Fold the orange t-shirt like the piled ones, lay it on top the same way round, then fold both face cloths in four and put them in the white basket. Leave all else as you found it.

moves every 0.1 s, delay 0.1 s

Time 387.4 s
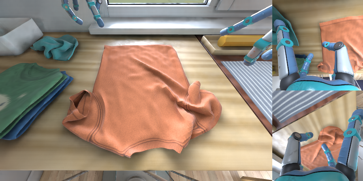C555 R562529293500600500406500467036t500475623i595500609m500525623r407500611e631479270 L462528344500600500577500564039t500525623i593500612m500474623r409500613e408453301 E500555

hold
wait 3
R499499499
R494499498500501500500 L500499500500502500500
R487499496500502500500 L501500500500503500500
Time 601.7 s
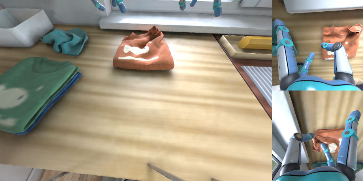C556 R540525348495600508421501439030t500478623i592500612m500522623r404500608e599469297 L479526353506599508579490561027t500521622i593500612m500481622r403500608e418463304 E500556

R485502512502486499500i504500496m500499500 L513505510499486500500i504500497
R485503512501486498500t500504498i503500497m500494498r502500502 L514507509499486500500t500499500i502500498
R485505513501486498500t500501500i504500496m500499500r500500501 L514509509500485500500i504500497m500501500
R485509513501486497500t500503499i504500497m500496498r501500501 L512514509500485500500m500501500
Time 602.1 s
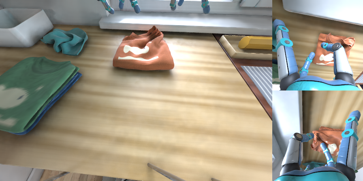C556 R533527354496600509437504423026t500479622i592500612m500519622r404500609e590469300 L484530357505600508563491577028t500521623i593500611m500480623r404500608e427465305 E500556

R486513512501486497500t500505498i502500499m500492497r503500503 L512517509500486500500m500500501
R487514510500487498500t500499501i503500497m500502501r499500499 L511519508501488501500i503500497m500499500
R489513508500489498500i503500497m500503502r498500498 L509518507501489501500t500499500m500501500
R492510506501492498500m500505502 L507514505500491500500m500501500
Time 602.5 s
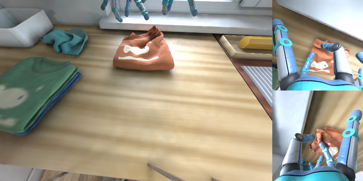C556 R528533359498600508453506412022t500481622i593500611m500517622r406500610e580472302 L489538361503600509547491588028t500520623i594500610m500480623r404500608e439471304 E500556

R494506505501494499500t500499501i502500498r498500498 L506509504500494500500i502500498
R497503502i502500498r497500497 L503504502
R499500500r497500497
Ri502500498
